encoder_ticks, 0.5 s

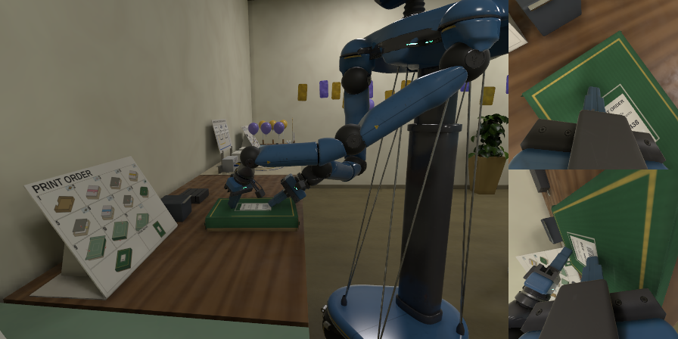R joints -28 -9 112 -45 -70 146, 506 -154 66, 74 -36 -57, -51 25 -82, 0. L joints -30 49 39 23 -63 -47, 647 -205 68, 18 -51 -84, -94 -33 -1, 0. Torso joints 604. Base. Camera 934 773 395, -36 -91 -19, -93 37 -4
1729,1949,3326,1541,1248,3714,0,1705,2602,2487,2310,1328,1516,0,604,0,0,2048

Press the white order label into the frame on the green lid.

1745,1956,3308,1549,1263,3707,0,1705,2621,2428,2316,1358,1502,0,603,0,0,2048
